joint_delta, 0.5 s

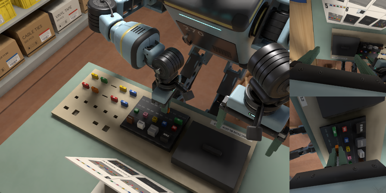R joints 132 4 -94 90 98 -87 -11, 465 58 86, 0 -1 -100, 99 11 0, 8. L joints 154 47 -97 80 108 -108 35, 555 332 286, 0 0 -100, 0 -100 0, 110. Torso joints 294. Camera 941 368 819, -49 -42 -76, -61 79 -3

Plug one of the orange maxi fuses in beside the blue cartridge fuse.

R487474484474487519499492 L500500500500500500500500
